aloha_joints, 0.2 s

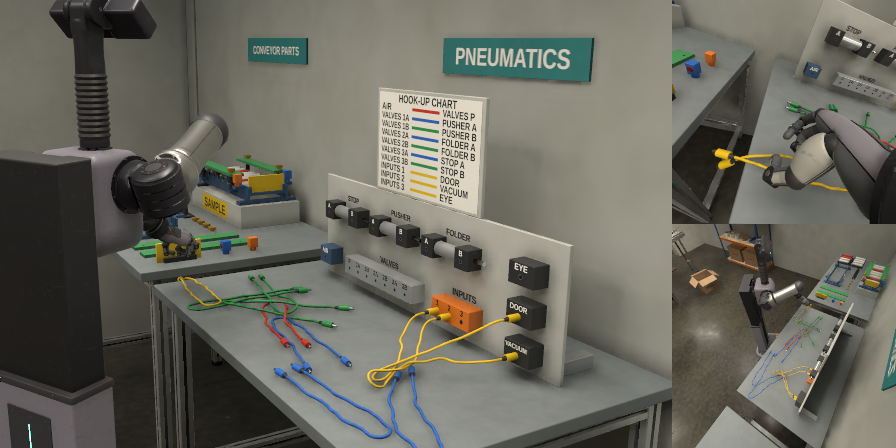R joints 112 -13 52 106 66 77 6, 432 124 932, 38 32 -87, 64 -77 0, 16, tips 14 20 90, 14 60 92, 5 36 62, -8 34 55. Torso joints 825. Base. Camera -1077 -1247 1488, 84 50 -23, 51 -86 1
[1.956, -0.224, 0.911, 1.857, 1.149, 1.345, 0.105, 0.19, 0.014, 0.020, 0.090, 0.014, 0.060, 0.092, 0.005, 0.036, 0.062, -0.008, 0.034, 0.055, 0.825, 0.000, 0.000, 0.000]

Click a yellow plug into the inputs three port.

[1.832, -0.251, 0.913, 1.770, 1.030, 1.358, 0.047, 0.20, 0.014, 0.020, 0.090, 0.014, 0.060, 0.092, 0.005, 0.036, 0.062, -0.008, 0.034, 0.055, 0.825, 0.000, 0.000, 0.000]
